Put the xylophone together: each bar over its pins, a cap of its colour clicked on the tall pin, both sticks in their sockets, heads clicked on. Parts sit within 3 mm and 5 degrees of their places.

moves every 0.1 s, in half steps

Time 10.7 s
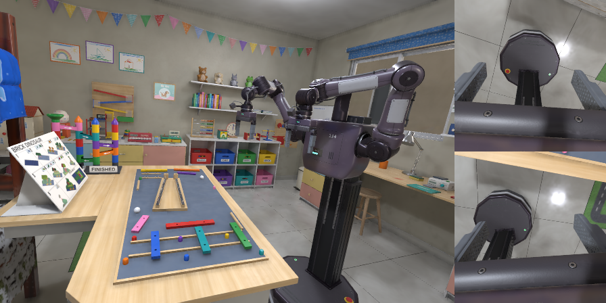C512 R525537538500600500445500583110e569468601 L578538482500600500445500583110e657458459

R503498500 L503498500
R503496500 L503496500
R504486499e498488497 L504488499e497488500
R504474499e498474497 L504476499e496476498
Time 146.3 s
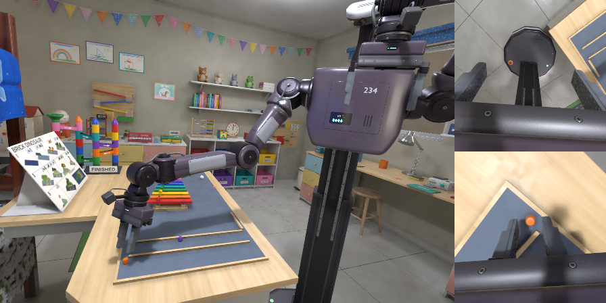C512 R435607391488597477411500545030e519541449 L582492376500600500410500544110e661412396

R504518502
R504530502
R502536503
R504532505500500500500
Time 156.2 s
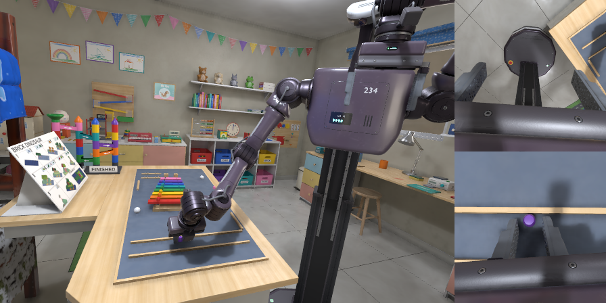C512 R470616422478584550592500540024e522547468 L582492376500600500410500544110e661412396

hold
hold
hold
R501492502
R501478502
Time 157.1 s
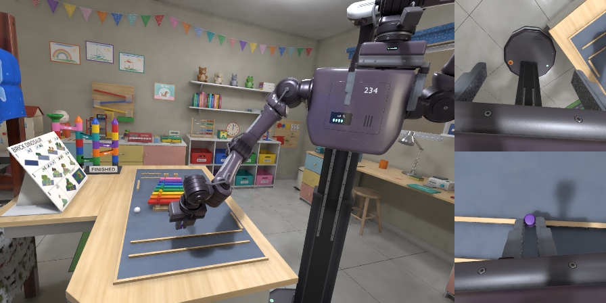C512 R467603426474584547590503545014e515543478 L582492376500600500410500544110e661412396

R466468601504482495500
R461486612502482496500
R460496613500482500500
R460498613501482502500
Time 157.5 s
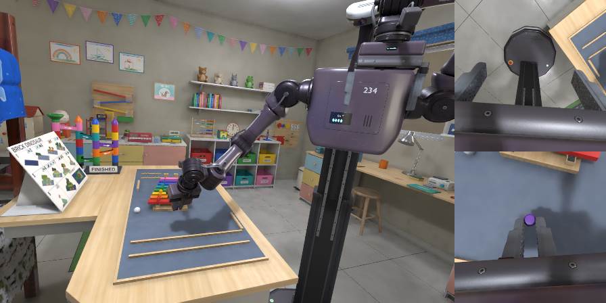C512 R459599450470585544582500557014e520542497 L582492376500600500410500544110e661412396

R459498611501482502500
R459500611501482502500
R460500613501482502500
R460498613501480502500
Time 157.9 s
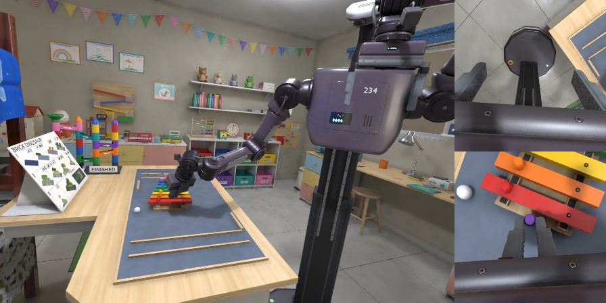C512 R449599474464585539574500567014e538547504 L582492376500600500410500544110e661412396

R458498614501480502500e575530473
R460500613501482502500
R460502613501482502500
R460502610500480500500
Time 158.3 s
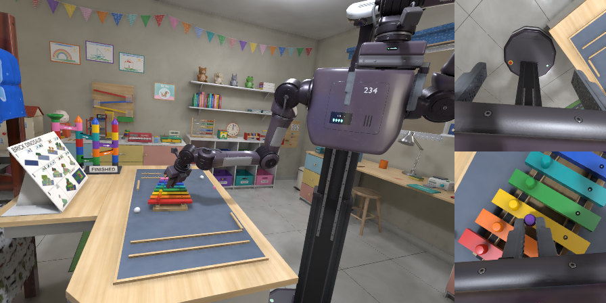C512 R439599500458584535563500577014e550553496 L582492376500600500410500544110e661412396

R462502609500480500500
R462504609498482501500
R459504606498482501500
R462504599498482501500
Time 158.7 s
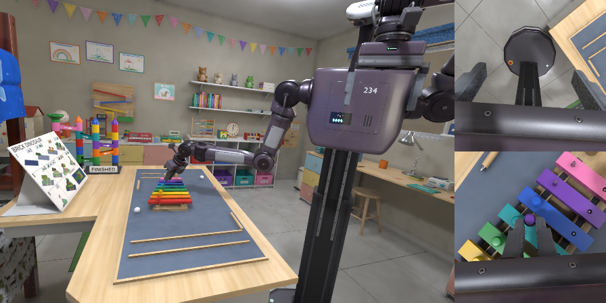C512 R430599525453584528552500586014e544553490 L582492376500600500410500544110e661412396

R470504583498484501500
R482506556500490500500
R490506530500494500500
R497502512
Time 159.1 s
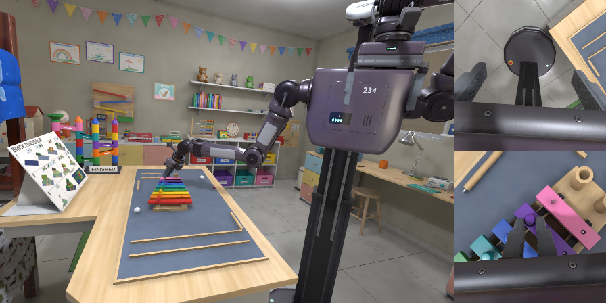C512 R425601539451584524544500590014e536551493 L582492376500600500410500544110e661412396

R501498502
hold
hold
R503508500
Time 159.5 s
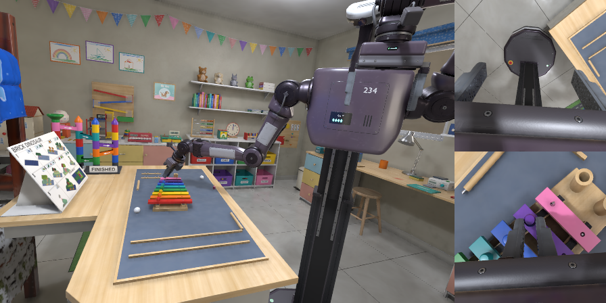C512 R424601539451584524544500590014e536550493 L582492376500600500410500544110e661412396

R504516499
R504520499
R503522500
R504524499
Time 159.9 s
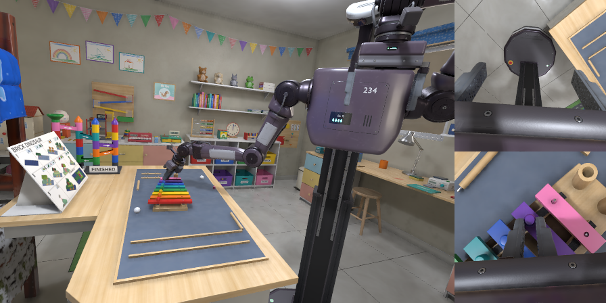C512 R424605539451584524544500590014e536550493 L582492376500600500410500544110e661412396

R509528498
R512532496
R512538496
R512540496
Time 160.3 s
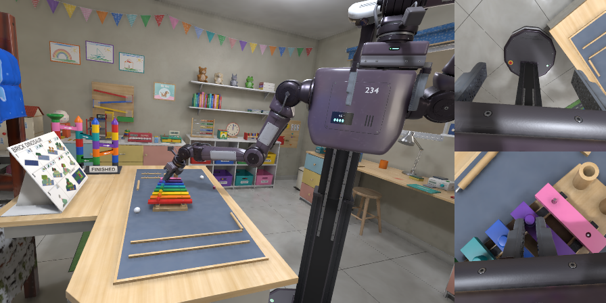C512 R424606539448581525544500590014e536550493 L583492376500600500410500544110e661412396

R512536496
R510518497
R506502498
R504498499
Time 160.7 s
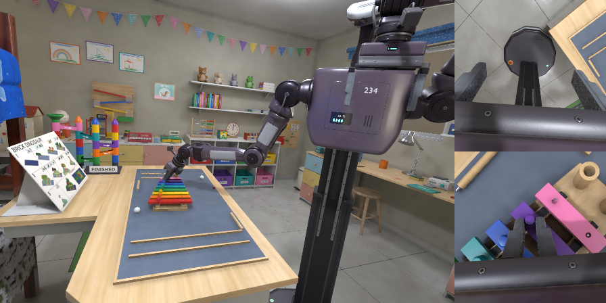C512 R424606539450583524544500590014e536550493 L582493376500600500410500544110e661412396

hold
hold
hold
R506498498499502498514
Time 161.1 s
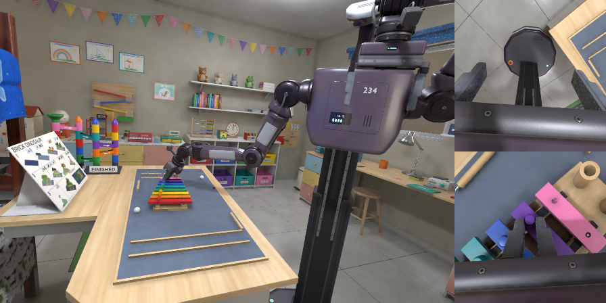C512 R424606539451584524544500590014e535550493 L582492376500600500410500544110e661412396

hold
hold
hold
R503496500
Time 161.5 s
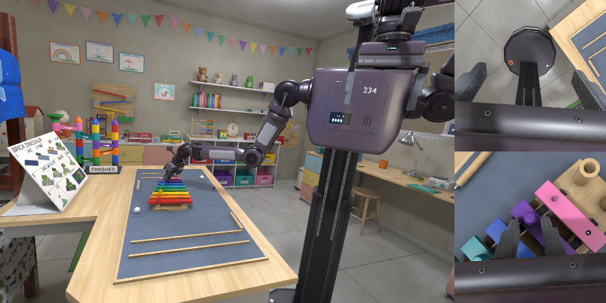C512 R425606539451584524544500590028e536550493 L582492376500600500410500544110e661412396

hold
R501496502
R501482502
R508470501
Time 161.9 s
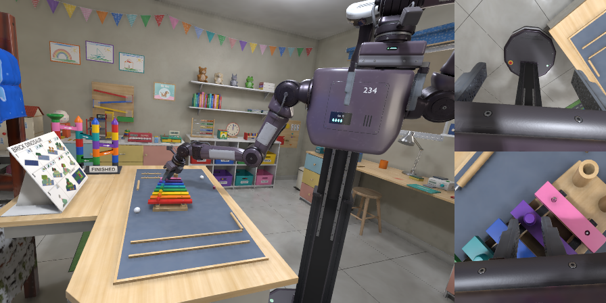C512 R424604539451584524544500590028e535550493 L582492376500600500410500544110e661412396

R546476508498504497500
R586488515496510491500
R610498520493516488500
R620506523492518486500
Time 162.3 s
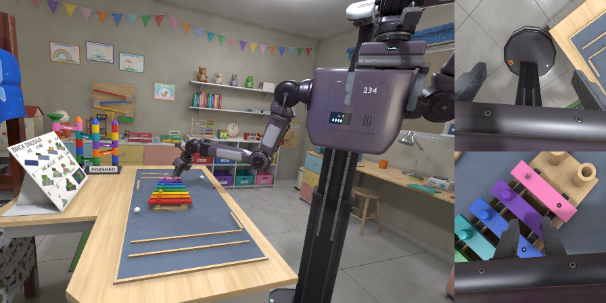C512 R440601541458587524551500586028e545554490 L582492376500600500410500544110e661412396

R625512523490518487500
R625512523489520486500
R624512522489520486500
R621512521489518486500
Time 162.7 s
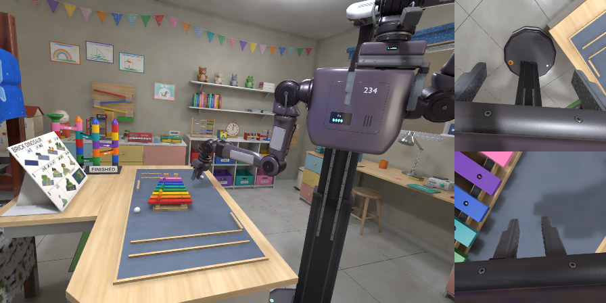C512 R467604546471593523563501578028e556557481 L582492376500600500410500544110e661412396

R618512521490518487500
R606508518492516489500
R578506514491512492500
R547504510494508495500
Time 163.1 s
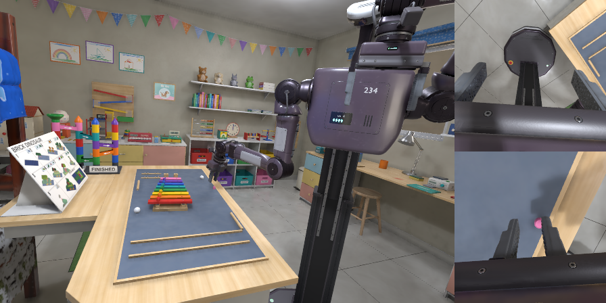C512 R489606550481596519571501570028e560557474 L582492376500600500410500544110e661412396

R522502503
R508500501
hold
hold
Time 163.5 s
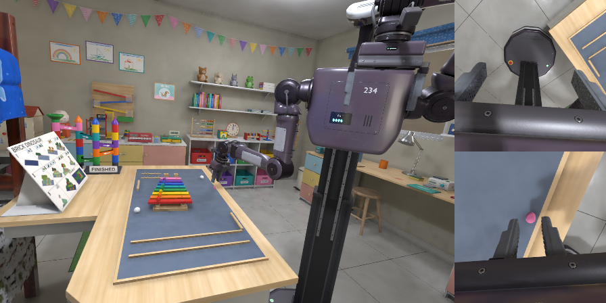C512 R492606551482597518572500569028e560557473 L582492376500600500410500544110e661412396

R501508502
R500520503
R500532503
R501538504
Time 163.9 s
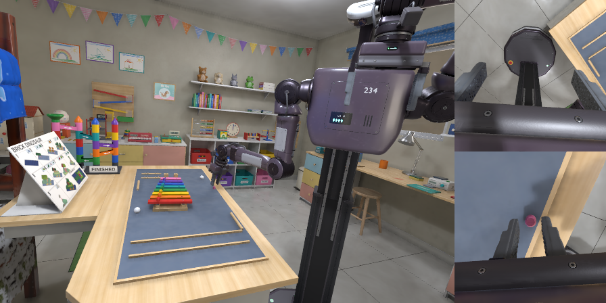C512 R492612551482597518572500569028e561557474 L582492376500600500410500544110e661412396

R501534502
R503524500
R503510500
hold
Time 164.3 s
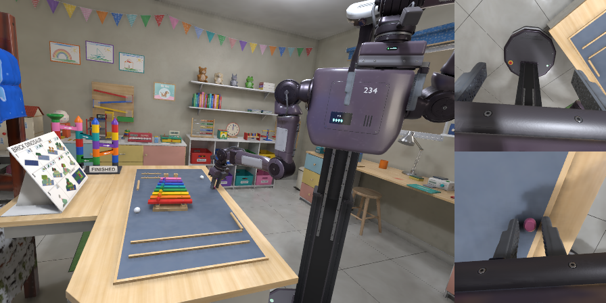C512 R492616551482597518572500569028e562557476 L582492376500600500410500544110e661412396

hold
R501498502500500500472
hold
hold
hold
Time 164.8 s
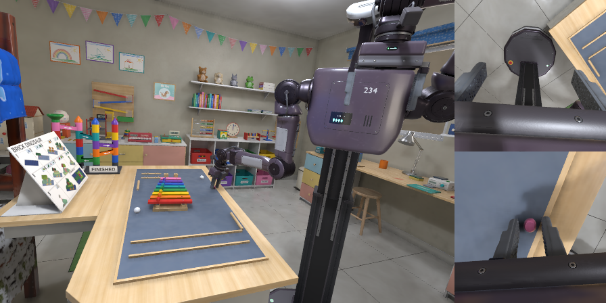C512 R492616551482597518572500569025e562557476 L582492376500600500410500544110e661412396

hold
hold
R503496500
R503482500
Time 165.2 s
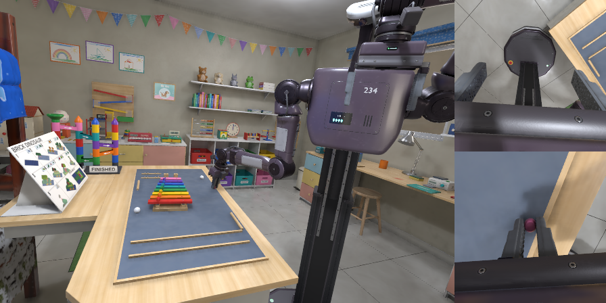C512 R492616551482597518572500569015e562557476 L582492376500600500410500544110e661412396

R496468501
R458460501500496500500
R420462500500490500500
R392472499500486500500
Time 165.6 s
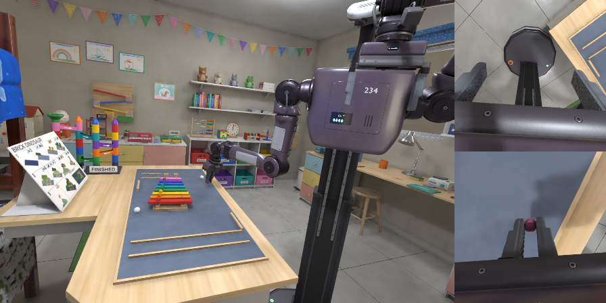C512 R479608551482597517569500572015e557557479 L582492376500600500410500544110e661412396

R379482499500484500500
R374486499500484500500
R377484500501484502500
R377482500500484503500
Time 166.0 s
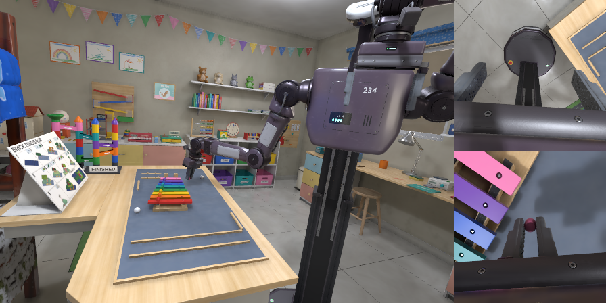C512 R451605551480597515559500580015e540552491 L582492376500600500410500544110e661412396

R378484497498484501500
R382486499500486500500
R393486501501488502500
R422488499500490503500
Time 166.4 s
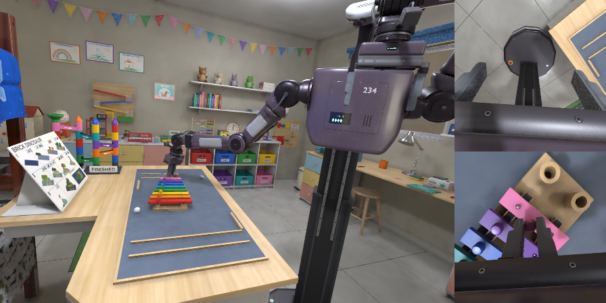C512 R426603550479597513551500586015e519539501 L582492376500600500410500544110e661412396

R453490498500494503500
R482494499
hold
R503498500
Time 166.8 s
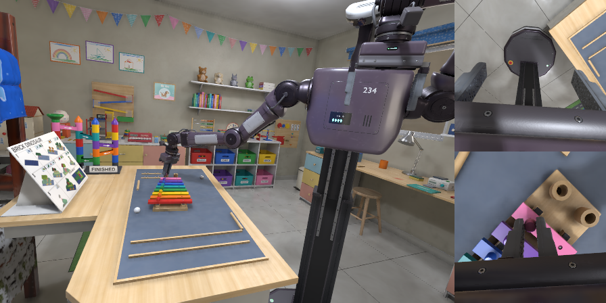C512 R422602550478597513549500587015e513534502 L582492376500600500410500544110e661412396

R503498500500498500500
hold
R503500500
R500506500
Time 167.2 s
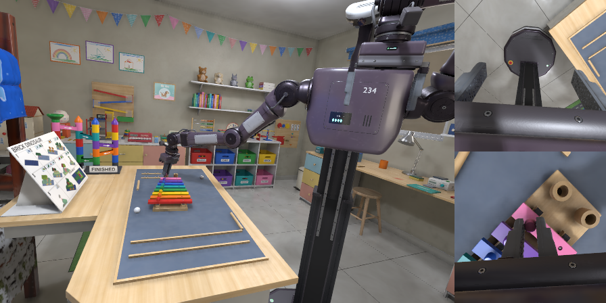C512 R421603550478597512549500587015e513533502 L582492376500600500410500544110e661412396

R500512500
R503516500
R504518499
R504522499
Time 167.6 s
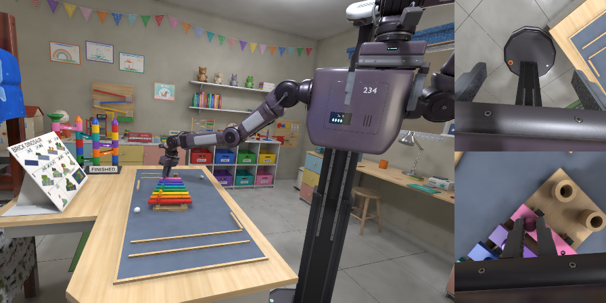C512 R421606550478597513549500587015e512532503 L582492376500600500410500544110e661412396

R504524499
R508532497
R509540496
R509542496
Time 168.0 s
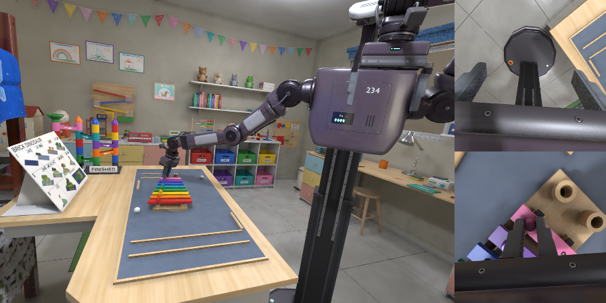C512 R421606550476596514549500587015e511531503 L583493376500600500410500544110e661412396

R508536497
R506518498
R503500500
R503496500
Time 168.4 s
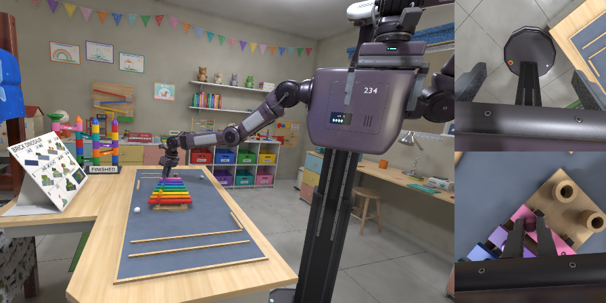C512 R421607550478597512549500587014e511532503 L581493376500600500410500544110e661412396

hold
hold
hold
R503496500500500500512
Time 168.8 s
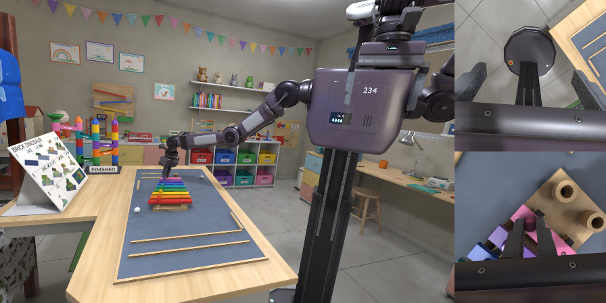C512 R421607550478597512549500587014e511532503 L582492376500600500410500544110e661412396

hold
hold
hold
hold
R503498500
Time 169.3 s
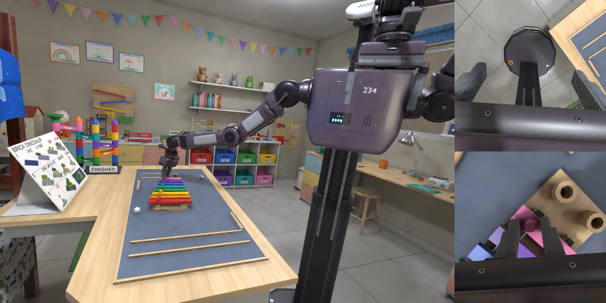C512 R421606550478597512549500587026e511532503 L582492376500600500410500544110e661412396

R503496500
R503480500
R506468491497502500500
R517472452495510494500
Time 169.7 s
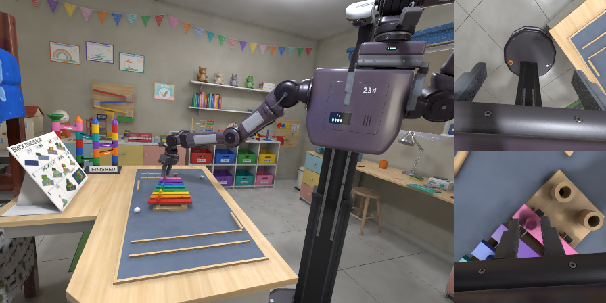C512 R421603549478597512549500587026e512533502 L582492376500600500410500544110e661412396

R530484410493516488500
R535492384489522486500
R538496374487526482500
R538500371484526482500
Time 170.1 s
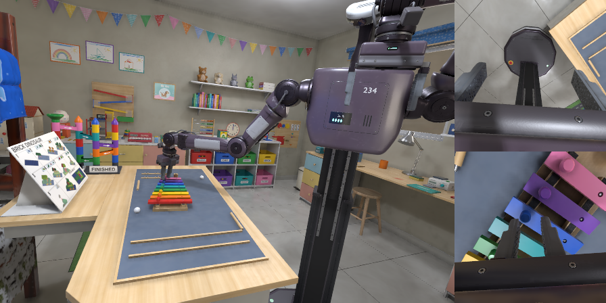C512 R428601526490599507562500578026e518543491 L582492376500600500410500544110e661412396

R538500374484526485500
R537500372484526489500
R535500371484524495500
R535500371481524492500
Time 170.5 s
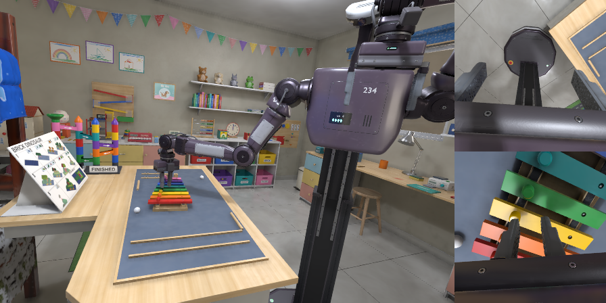C512 R435601498499600497576503565026e524549478 L582492376500600500410500544110e661412396

R537498370479526486500
R535498371477526482500
R535498371477524482500
R537498372478524481500
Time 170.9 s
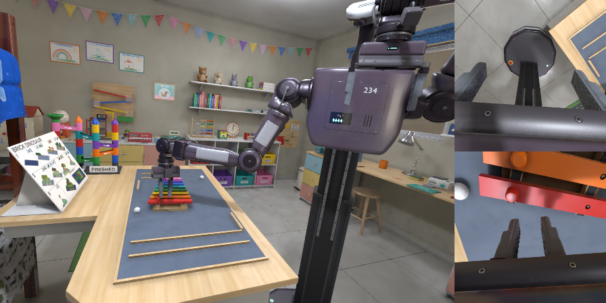C512 R443601469508598480588503548026e528550465 L582492376500600500410500544110e661412396

R537496372478526484500
R534496372479526488500
R534496369478524491500
R533496370478524494500
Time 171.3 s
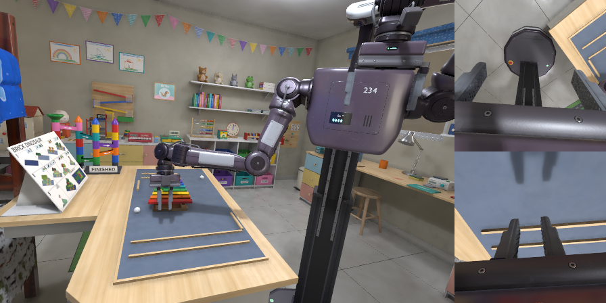C512 R450600440512592462595500530026e533550451 L582492376500600500410500544110e661412396

R531496374478526497500
R530494380478524497500
R527496390480522497500
R520496420486516498500
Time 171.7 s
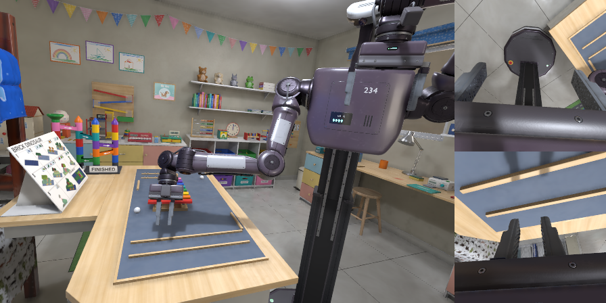C512 R456600413506584446599500512026e542545436 L582492376500600500410500544110e661412396

R514496452492510499500
R506496478
hold
R501498502498500501500
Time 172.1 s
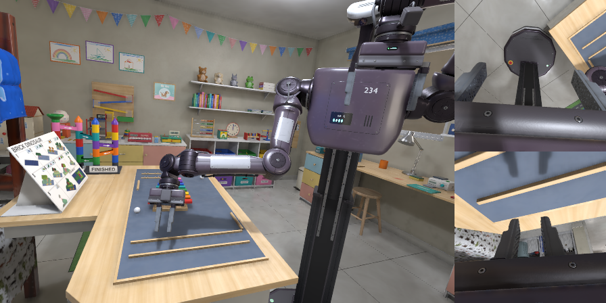C512 R458600406504582443600500507026e544544432 L582492376500600500410500544110e661412396

hold
R503498500500500500500
hold
B495500502
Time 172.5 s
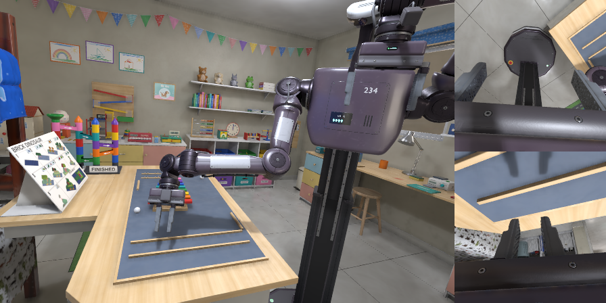C512 R458600406504582443600500507026e544543431 L582492376500600500410500544110e661412396

B487501505
B477502508
B468502511
B459503514
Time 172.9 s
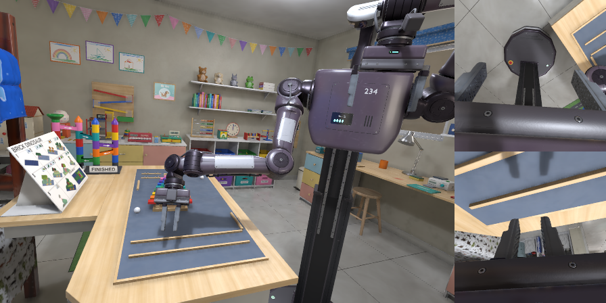C512 R463600410506582443600500509026e549544438 L588493383500600500409500542110e668412406

B452503516
B446504518
B441504520
B438504522
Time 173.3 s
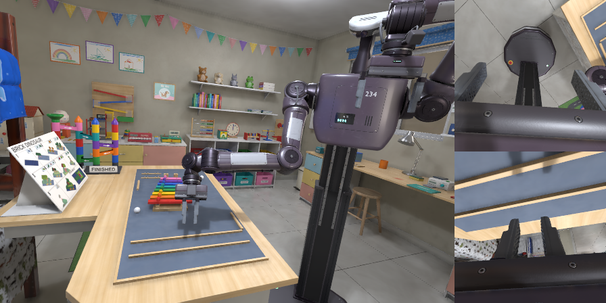C512 R478600423509582443599500515026e562544455 L604492402500600500407500537110e682412429

B435503523
B433503524
B432504523
B434504523
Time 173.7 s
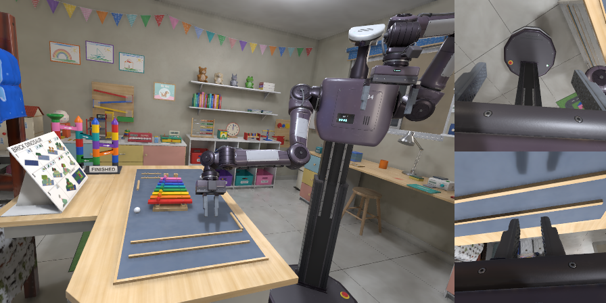C512 R496600439513582444598500522026e577543477 L623492428500600500405500530110e698412460

R503498500 B437504522
B440503521
B445503519
B452503517
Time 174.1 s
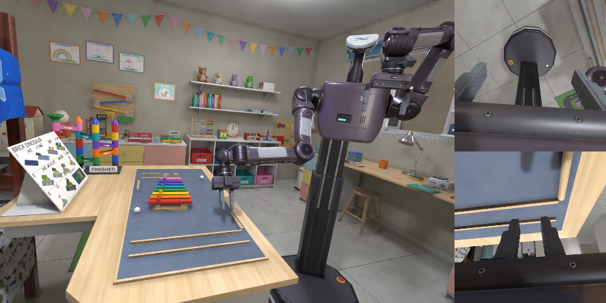C512 R510600455516582445596500528026e589543498 L638492452500600500403500524110e711412488

B459503514
B467503512
B475502509
B484501506
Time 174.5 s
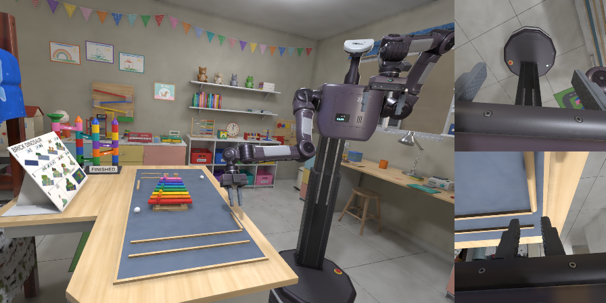C512 R519600464518582445595500532026e595543510 L646492466500600500402500520110e717412505

hold
hold
hold
hold
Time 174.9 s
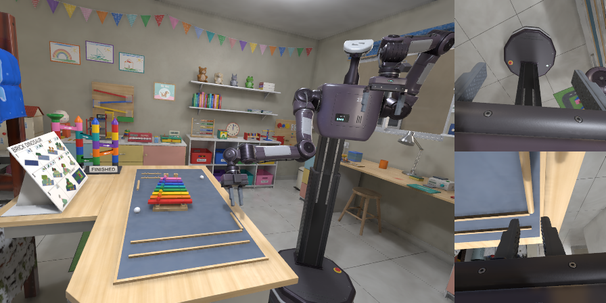C512 R519600464519582446595500532026e596543511 L646493467500600500402500520110e718412507

hold
hold
hold
hold
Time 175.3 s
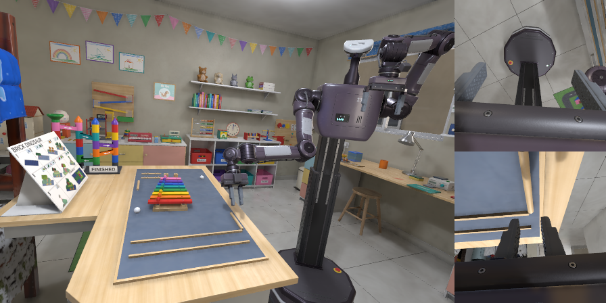C512 R519600465518582446595500532026e596544511 L647492468500600500402500520110e719412507

hold
hold
R501514502
R501532504
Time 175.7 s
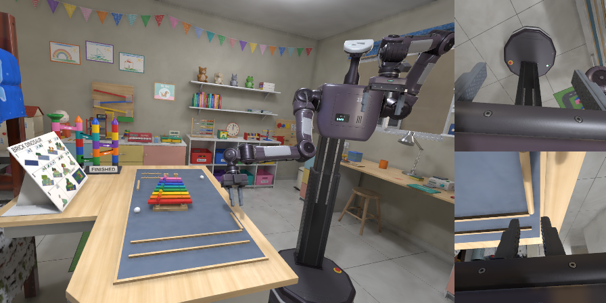C512 R519601465519582446595500532026e596543511 L647493467500600500402500520110e718412507

R501550504
R501562504
R500554503
R501536502
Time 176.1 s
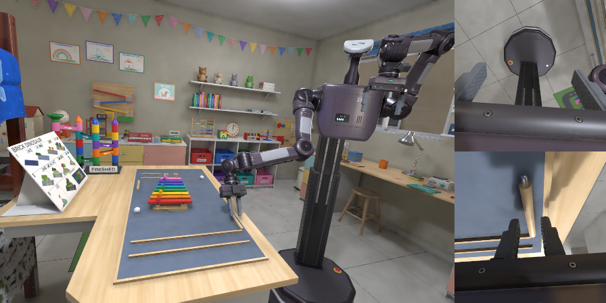C512 R519613465519582445595500532026e593542510 L647492467500600500402500520110e718412507

R502516503
R502502503
hold
hold
